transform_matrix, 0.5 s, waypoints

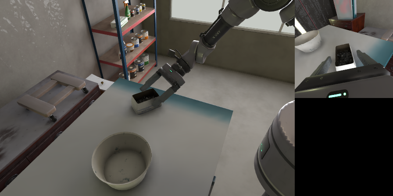R 610 133 1344, 43 75 -50, 87 -50 -1, 97. Camera 260 621 1874, 44 -60 -67, -83 -55 -5
matrix: 0.253 0.868 0.427 0.610 0.433 -0.496 0.753 0.133 0.865 -0.005 -0.501 1.344; gripper: 0.097

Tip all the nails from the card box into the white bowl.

matrix: 0.255 0.862 0.437 0.617 0.430 -0.506 0.747 0.143 0.866 -0.002 -0.500 1.320; gripper: 0.082
